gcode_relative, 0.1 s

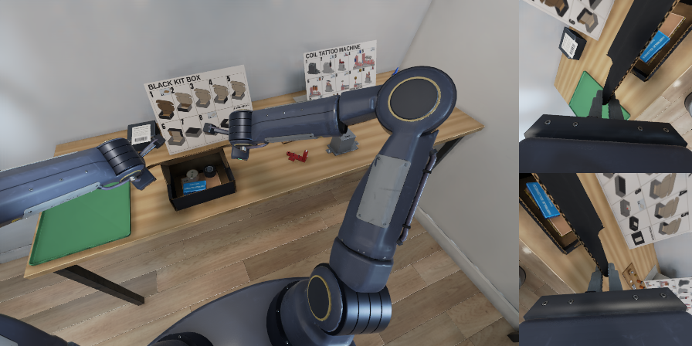R 556 -156 231, 59 -10 -80, 72 -39 58, 10. L 554 151 231, 59 11 -80, -71 -39 -58, 10. Base. Camera 44 -27 746, 58 -22 -78, -36 -93 0

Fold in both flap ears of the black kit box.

T1 G91 G1 X-2.2 Y1.7 Z-1.9 A1.7 B0.6 C-3.8 S9.8
T2 G91 G1 X-2.0 Y-1.8 Z-1.7 A-1.7 B0.6 C3.8 S9.8
